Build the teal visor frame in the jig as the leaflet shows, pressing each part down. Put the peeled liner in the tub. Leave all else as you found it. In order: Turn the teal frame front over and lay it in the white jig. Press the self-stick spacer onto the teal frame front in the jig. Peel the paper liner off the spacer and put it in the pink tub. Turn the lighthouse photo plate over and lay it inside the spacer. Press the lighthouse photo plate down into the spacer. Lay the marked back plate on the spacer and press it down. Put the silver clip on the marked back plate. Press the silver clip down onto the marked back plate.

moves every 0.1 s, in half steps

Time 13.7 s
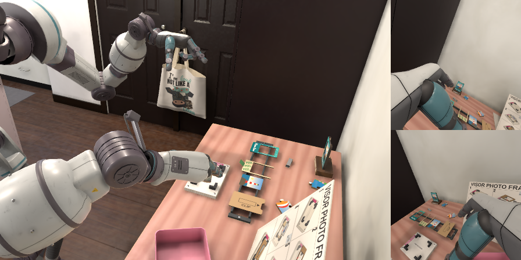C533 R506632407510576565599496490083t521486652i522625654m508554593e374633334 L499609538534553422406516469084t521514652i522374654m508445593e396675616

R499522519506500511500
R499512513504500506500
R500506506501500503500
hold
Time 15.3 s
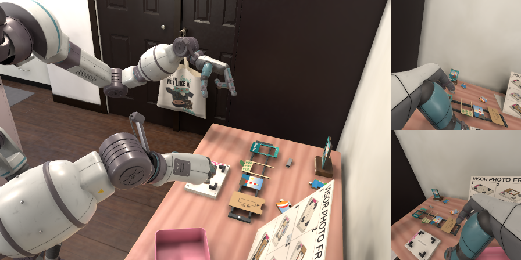C533 R506634409507575566599500490042t522515653i522600655m508554593e375634335 L534636530509564424401511498057t522495654i522390658m508445592e413668612

Rt500501500i500496500 L591568476509520504500t500502500i500494498m500500501
Rt500508499i501486499m500500497 L591566478509518504500i500491497
Rt500501500i500499500m500501500 L591568478511518504500i499494498
Rt500505500i500498500m500500501 L591568478511518504500i499494498
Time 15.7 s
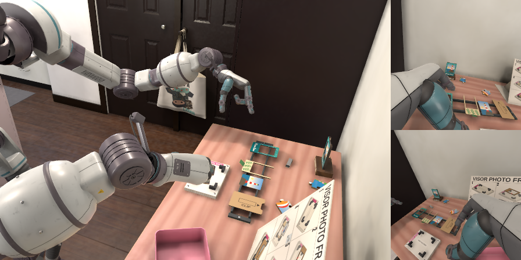C533 R506634409507575566599500490034t522520653i522593655m508555592e375635335 L552650526496570428401507513062t522499654i522386657m508445593e428664603

Rt500498500i499506500 L591566476510518502500
L591566476510518502500t500494500i500497499m500500499
L589566475511518504500t500483500i500508501m500501496
L582566477511518504500t501473499i501519501
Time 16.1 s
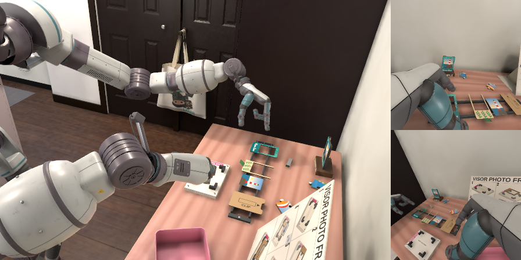C533 R506634409507575566599500490037t522519653i521597654m508554593e375634335 L570664522483574434404503527047t522488654i522394658m508446591e445657589

L573566477510516502500t500507500i500487497m500500501
L560558483508512501500i499481496
L546548488506508500500i499480496
L526536493504504500500t500507499i500492497m500500501
